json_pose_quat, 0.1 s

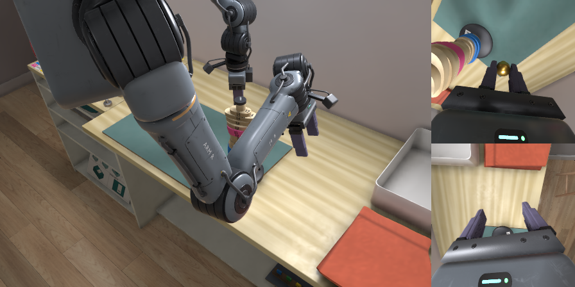R 443 -68 267, 17 -21 -96, -77 -64 0, 79. L 386 240 222, 1 0 -100, 45 89 0, 28. Base. Camera -22 -716 948, 24 72 -65, 93 -37 -7
{"right": {"position": [0.443, -0.068, 0.267], "rotation": [0.057, 0.897, -0.421, 0.123], "gripper": 0.079}, "left": {"position": [0.386, 0.240, 0.222], "rotation": [0.003, 0.232, 0.973, 0.002], "gripper": 0.028}, "base": [0.000, 0.000, 0.000]}

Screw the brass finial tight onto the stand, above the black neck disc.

{"right": {"position": [0.443, -0.062, 0.266], "rotation": [0.054, 0.925, -0.348, 0.143]}, "left": {"position": [0.375, 0.220, 0.270], "rotation": [-0.001, 0.204, 0.979, 0.000], "gripper": 0.001}}
